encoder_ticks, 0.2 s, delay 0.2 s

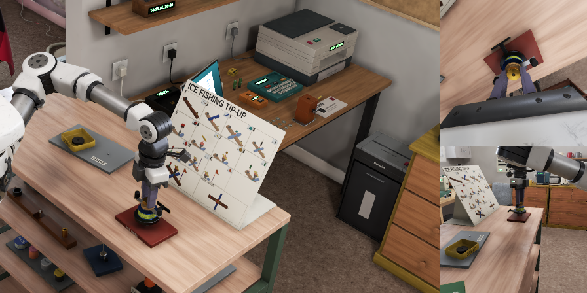R joints -35 109 83 119 70 87 -65, 603 -188 887, 0 1 -100, -34 -94 -1, 27. Torso joints 520. Camera -377 -1116 1959, 67 50 -55, 65 -75 13
1650,3286,2995,3406,2848,3038,1309,27,520

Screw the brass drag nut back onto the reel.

1659,3219,2957,3405,2885,3102,1823,25,519
